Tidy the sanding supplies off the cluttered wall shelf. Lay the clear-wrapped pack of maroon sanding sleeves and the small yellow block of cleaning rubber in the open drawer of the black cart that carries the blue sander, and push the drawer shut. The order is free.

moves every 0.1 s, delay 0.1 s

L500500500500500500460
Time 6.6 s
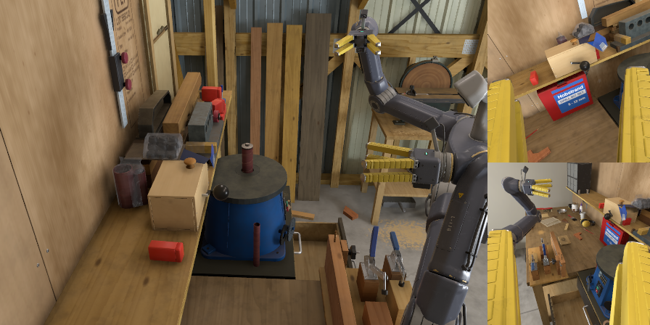C530 R595603631467507406406511534110e649677698 L564619461405507531531520593110e591684400

L493501502500500497460
L481501504500499493460
L469501507500499489500
L461502508499499487460
L454503509499498485500
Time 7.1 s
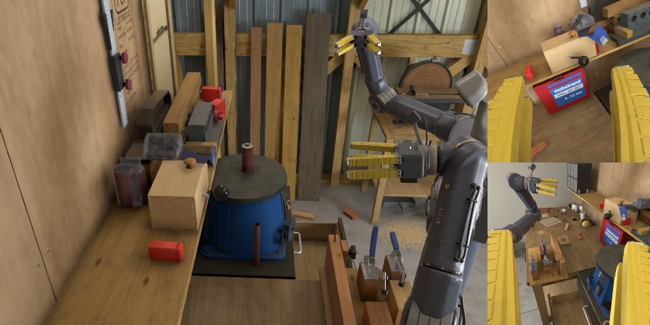C530 R595603631467507406407511534110e649677698 L552619463407521530533515593077e590678400

L449503511500498483500
L446503512500497482500
L446504511500497483500
L446504511500496484500
L446504511499496485500
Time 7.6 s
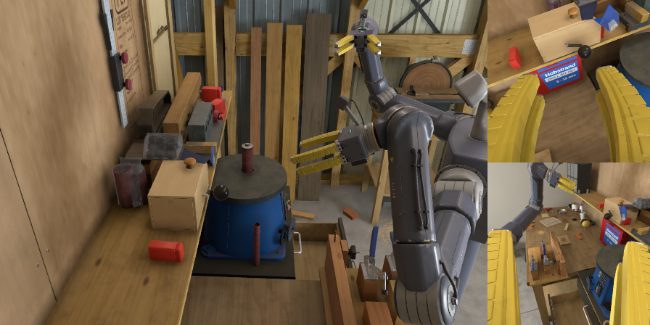C530 R595603630467507406407511534110e649677698 L524621469417550526532505595063e585661404

L446504512499494488500
L446505511500492492500e483473518
L446506511500492496500e482479519
L445507512500493500500e482484518
L446506513500494502500e483486519
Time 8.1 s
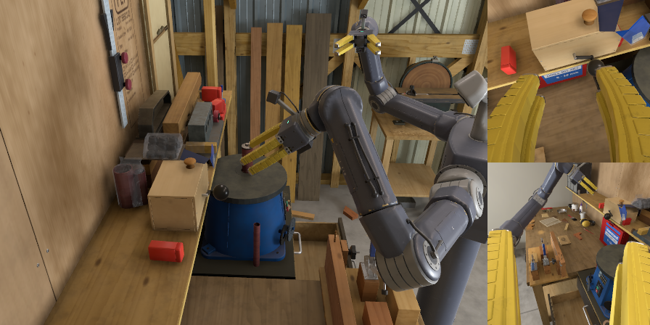C530 R595603631467507406407511534110e649677698 L495624475423562516521501598063e576647414

L446505513500495502500e482486520
L446505513500496502500e481487522
L446504513501497502500e480488525
L446504513501498502500e479489527
L446504513500498502500e478489530
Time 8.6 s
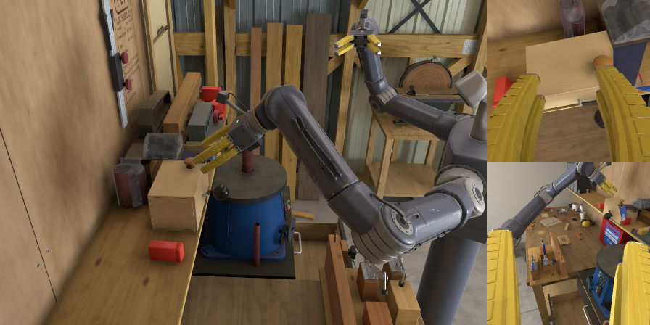C530 R595603630467507406407511534110e649677698 L466627482421561511514501599063e565639427

L446504513500498501500e477490534
L446505514501498501500e478487537
L448504514e480487538
L452503512501499502500
L459502510
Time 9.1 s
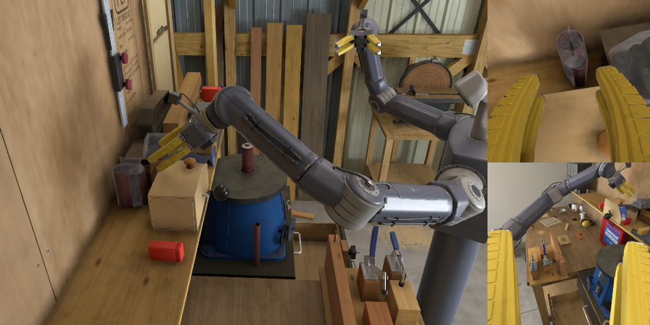C530 R595603631467507406407511534110e649677698 L438630488421561509512500599063e553632447

L466502508500499501500
L478500506500499501500
hold
L498499500
hold
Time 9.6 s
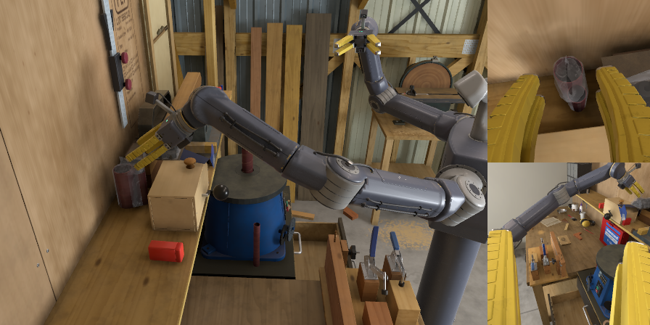C530 R595603630467507406406511534110e649677698 L428630490420560508511500599063e549631458

hold
hold
L494506500
L486514501500500501500
L480519503e493504513
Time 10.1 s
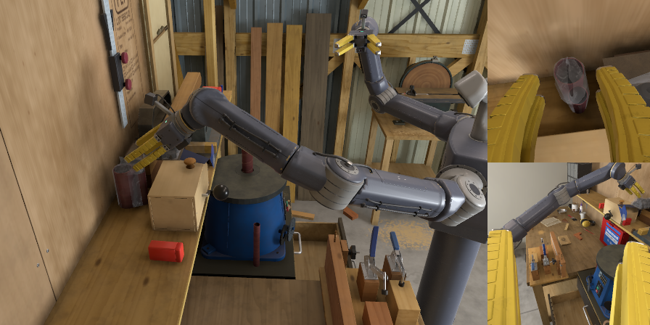C530 R595603631467507406406511534110e649677698 L426633491420559508511500599063e547632459

L480519502
L483516502
L485514502
L488512501
L489510501
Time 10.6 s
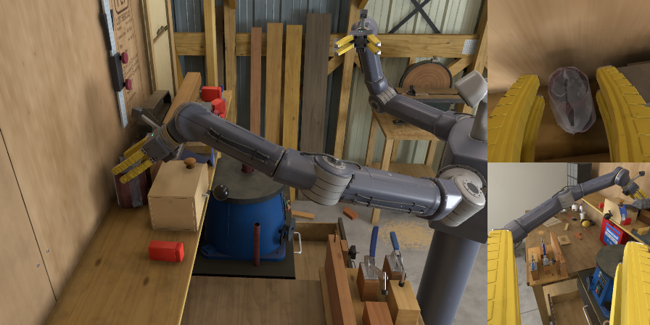C530 R595603631467507406406511534110e649677698 L417642492420559508511500599063e543635468

L490510501
L491508501
L495505501
L498501500501499500500
hold
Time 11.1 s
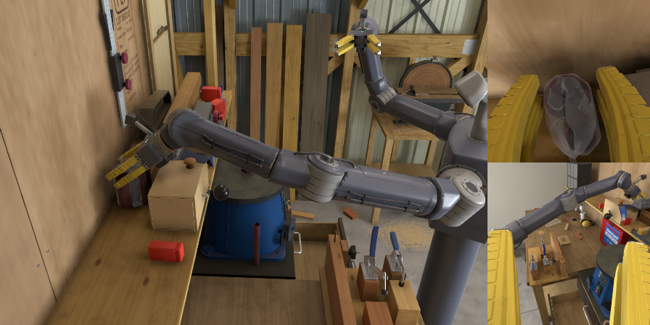C530 R595603631467507406406511534110e649677698 L413645492420559508510500599063e541637473

hold
L500500500499500500483
hold
hold
hold
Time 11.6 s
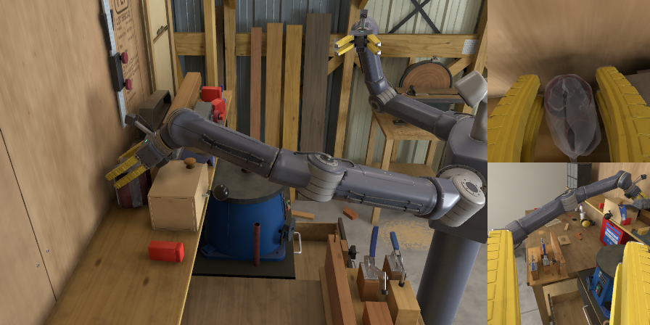C530 R595603631467507406406511534110e649677698 L413645492420559508510500600053e541637473

hold
hold
hold
hold
L501493500501500501500
L503485499501500502500
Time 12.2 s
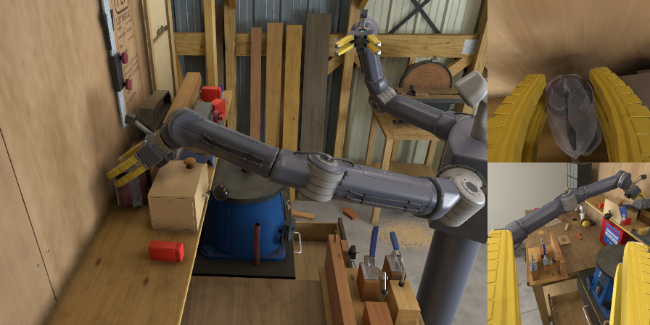C530 R595603631467507406406511534110e649677698 L413645492420559508510500600047e541637473

L504478498500500503500
L504475498500500503500
L504471498501501504500
L505470498501501504500
L503481498
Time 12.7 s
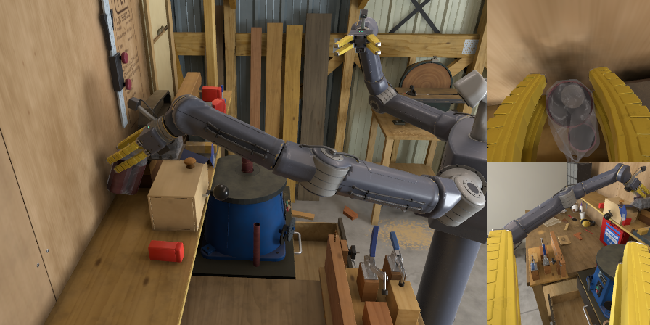C530 R595603630467507406406511534110e649677698 L416630491416554509511499599047e544631472

L501493501
hold
L500500500
R500500500500500500496 L501499499
L505492499
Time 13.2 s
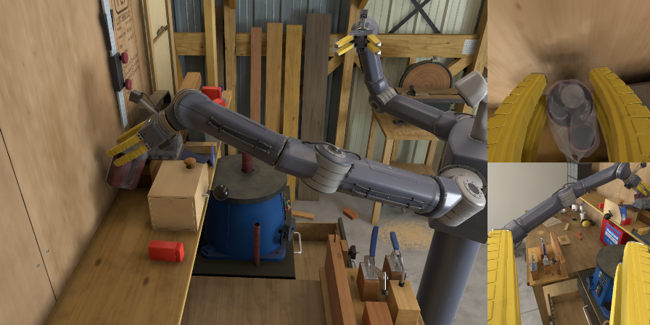C530 R595603631467507406406511534110e649677698 L416629491416553509511499599047e544630472

L510484499500499501500
L514477498e507492486
L516474498500500501500
R500500500 L520469497500500502500
L524465497500500502500
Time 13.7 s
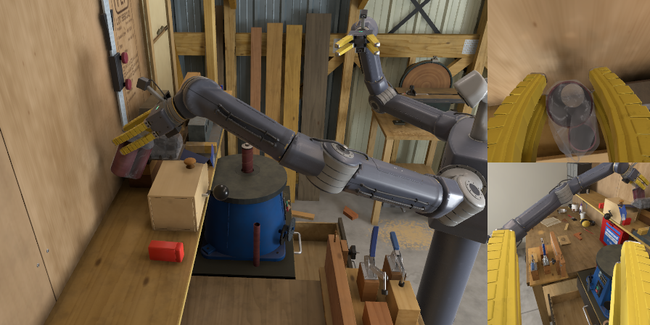C530 R595603631467507406407512534106e649678698 L423616490414551509510500599047e549625466

L526464496500500502500
L526466496500500503500
L526469496500500503500e514491479
L527474496501500503500
L526483497501501503500
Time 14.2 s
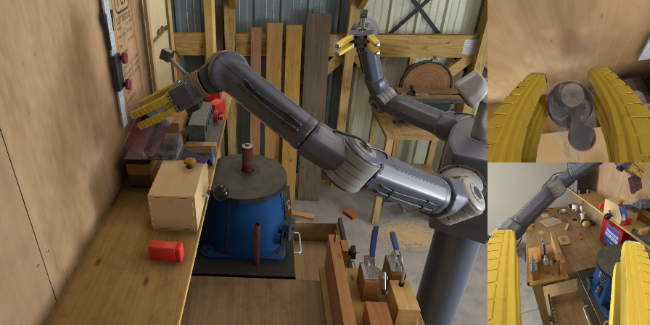C530 R595603631467507406406511534106e649678698 L438599488412546509510500600047e557618455

R499501498 L528490498502502502500
R495507492503500498500 L535495502504505499500
R490514484506500495500 L542497508505508497500
R486520476509500492500 L547499513507511495500e513510471
R483525471511501490500 L549502516508514493500e511513474
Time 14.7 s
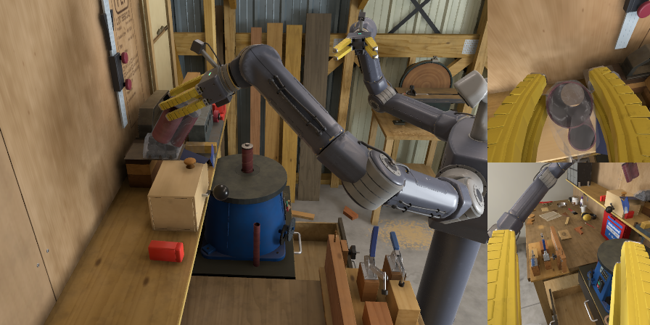C530 R592608624468516407407515534106e647675697 L458596491414546521520492598047e565621439

R480528466513501489500 L549509519510515492500e510516475
R479531464514500489500 L549516521511514491500e508520475
R478532463514500488500 L546524522512513490500
R477532463514501488500 L543530523513512490500
R478531463514501489500 L541534523514511491500
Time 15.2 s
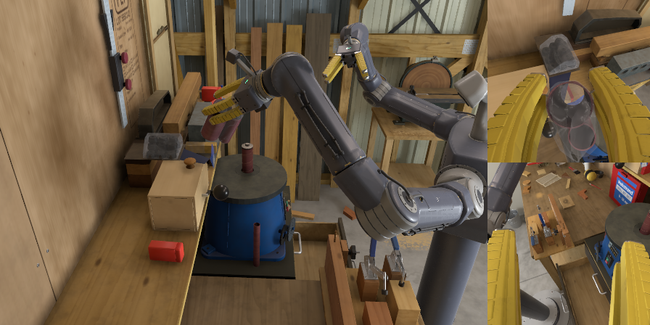C530 R580625605474544414412525540106e637665691 L482606502429550549539469587047e569632426

R478531463513501489500 L539536523514511491500
R477532463512501489500 L536538523514511491500
R478531463512501489500 L535540523514510491500
R478531463511501490500 L534541522514510491500
R478530463509501492500 L533541522514509491500
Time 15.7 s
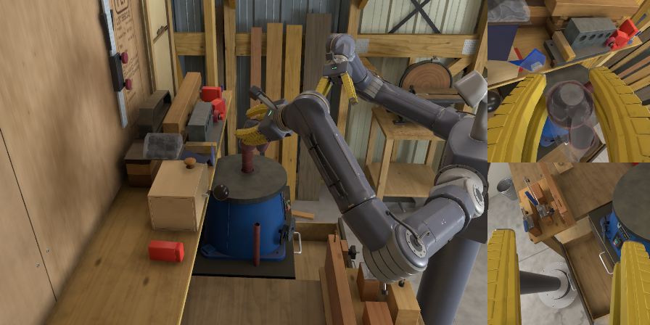C530 R568641585485567427418533547106e624656678 L502626514446544572546444569047e574651414

R478529465506501494500e474501471 L532542522514509491500
R479525468504500497500 L532542523514509491500
R480519473502498500500 L532541523514509491500
R481512478501495503500 L532539525514509492500
R481506483501492506500 L533536526514508492500
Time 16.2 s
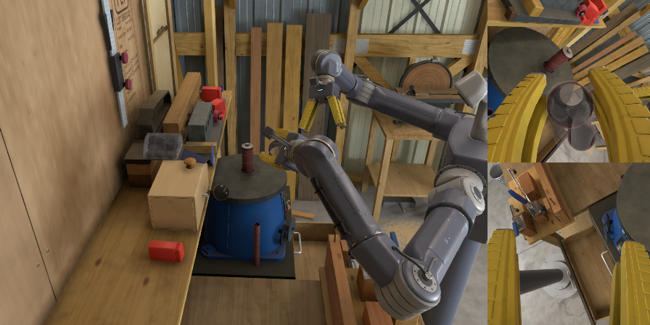C530 R557653569490572432418533547106e612657664 L519647526464531588544423545047e580666407

R480501486502491508500 L531533527513508492500
R481498490502490509500 L527526526511507493500
R483496492502489509500 L522517525509505494500
R485495495502490508500 L515506522506504496500
R489495496501493507500 L509498518503503498500
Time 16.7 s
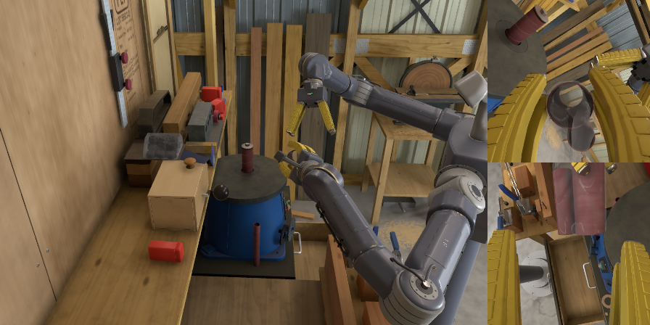C530 R548652564493573433407519531106e607652655 L532658539476517596539412526047e581669406

R494497498500496504500 L504496511
hold
hold
hold
R498509494501499501500
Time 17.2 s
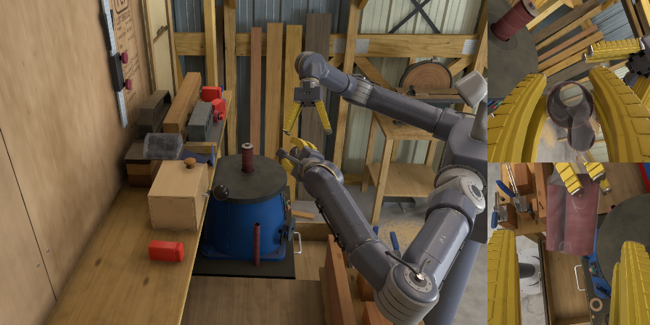C530 R546652563493573432405516527106e607651653 L533657542477517596539411525047e579667408

R497518486501498501500
R497522481
R498520482500499501500
R498516485
R498514487
